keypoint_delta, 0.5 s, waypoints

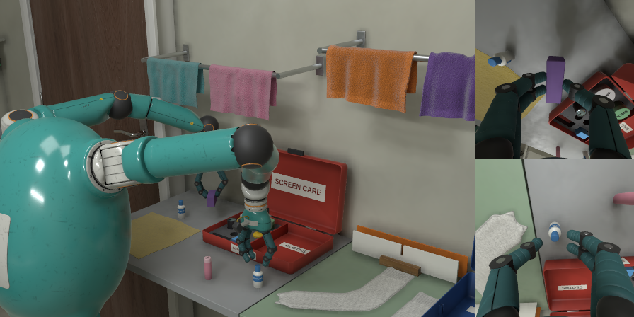R 26 760 1481, 0 100 1, -74 0 67, 38, tips 0 -28 146, 12 27 147, -12 27 147. L -116 745 1946, 0 100 -1, 100 0 -8, 21, tips 0 19 145, 12 -19 146, -12 -19 146. Base. Camera 846, -1 31 95, 100 4 0

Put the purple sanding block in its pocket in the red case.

Rt500500500i500500500 L521500380481500516518500483t500490497i500508498m500508498
